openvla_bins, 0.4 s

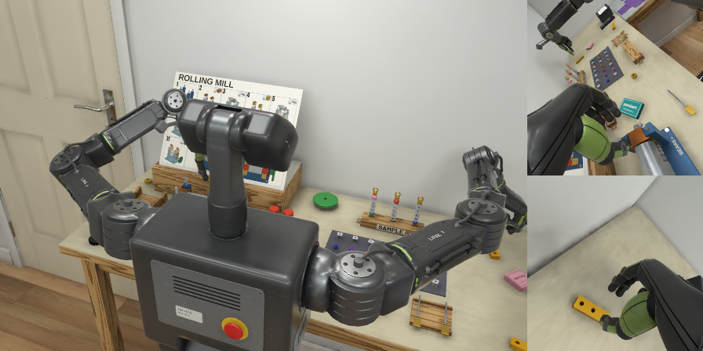R 636 137 1241, -2 87 50, 98 11 -14, 37, tips 15 21 125, 24 72 126, 6 73 126, -10 40 66, -22 39 60. L -131 7 1229, 3 89 46, -94 -14 32, 36, tips 15 -21 124, 21 -72 125, 4 -73 125, -12 -73 122, -27 -75 109. Base. Camera 821, 2 -86 -51

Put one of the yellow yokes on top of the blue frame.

129 138 135 128 129 128 98 128 128 128 128 128 128 128 128 128 128 128 128 128 128 128 128 128 128 128 128 128 97 128 128 128 128 128 128 128 128 128 128 128 128 128 128 128 128 128 128
